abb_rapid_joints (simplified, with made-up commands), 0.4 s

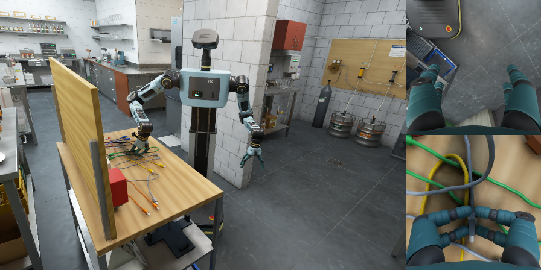R joints -14 59 -20 116 37 -94 -117, 280 -390 853, -16 -30 -94, -88 47 -1, 2, tips 19 -9 107, 19 9 106, -19 10 108, -19 -15 107. L joints -29 14 14 121 18 -95 -94, 271 339 835, 0 0 -100, 0 100 0, 112, tips 19 66 131, 19 -66 131, -19 -66 131, -19 66 131. Torso joints 814. Base. Camera 1507 61 1540, -92 -3 -39, -6 100 5
T_ROB_R: MoveAbsJ [-13.6,59.3,-20.2,116.2,36.8,-93.7,-117.1], v10, fine, tool0;
T_ROB_R: g_MoveTo 1.9;
T_ROB_R: Set_thumb [18.5,-9.4,107.3];
T_ROB_R: Set_index [18.6,8.7,106.4];
T_ROB_R: Set_middle [-18.6,10.2,107.5];
T_ROB_R: Set_ring [-18.6,-15.3,106.7];
T_ROB_L: MoveAbsJ [-28.7,13.9,13.5,121.0,18.4,-94.8,-94.1], v10, fine, tool0;
T_ROB_L: g_MoveTo 111.7;
T_ROB_L: Set_thumb [18.6,66.0,131.1];
T_ROB_L: Set_index [18.6,-66.1,131.1];
T_ROB_L: Set_middle [-18.6,-66.1,131.1];
T_ROB_L: Set_ring [-18.6,66.0,131.1];
Set_torso [814.0];
Set_base [0.0,0.0,0.0];

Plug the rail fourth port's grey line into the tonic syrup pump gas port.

T_ROB_R: MoveAbsJ [-13.5,59.1,-20.6,116.0,36.7,-93.7,-117.3], v10, fine, tool0;
T_ROB_R: g_MoveTo 6.5;
T_ROB_R: Set_thumb [18.5,-11.5,109.2];
T_ROB_R: Set_index [18.6,11.7,109.4];
T_ROB_R: Set_middle [-18.6,11.7,109.5];
T_ROB_R: Set_ring [-18.6,-9.7,110.1];
T_ROB_L: Set_thumb [18.6,66.1,131.0];
T_ROB_L: Set_ring [-18.6,66.1,131.0];
Set_base [0.1,-0.2,0.0];
